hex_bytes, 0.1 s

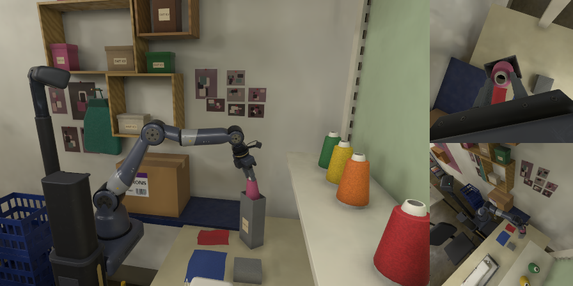R 162 455 1068, 34 92 17, 45 -1 -89, 36. Camera 807, 0 26 96, 100 0 0

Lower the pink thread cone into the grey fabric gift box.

80A8028938007887FFC38
